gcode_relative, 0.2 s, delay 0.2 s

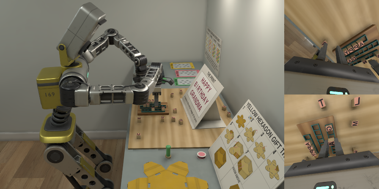R 472 37 79, 0 0 -100, -14 -99 0, 19. L 411 197 73, 1 0 -100, 52 -86 0, 28. Base. Camera 223 -1328 790, 11 90 -43, 99 -14 -3

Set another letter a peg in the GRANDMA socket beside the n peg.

T1 G91 G1 X0.0 Y0.0 Z0.0 A0.0 B0.0 C0.0 S14.3
T2 G91 G1 X-6.5 Y7.0 Z0.3 A0.0 B0.0 C20.8 S28.3
